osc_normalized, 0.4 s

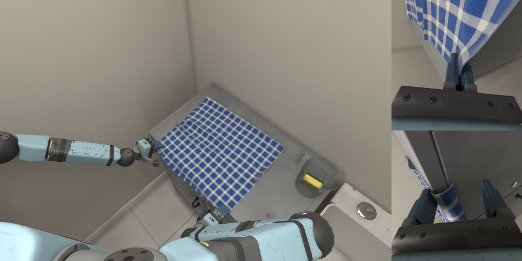R 294 -420 876, 60 -60 -53, -37 38 -85, 74. L 592 -138 908, 60 -60 -53, -37 38 -85, 2. Camera 78 -403 1839, 54 9 -84, 4 -100 -8

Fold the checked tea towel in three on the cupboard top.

[0.073, -0.073, 0.002, 0.000, 0.000, 0.000, -0.57, 0.000, 0.000, 0.000, 0.000, 0.000, 0.000, 1.00]
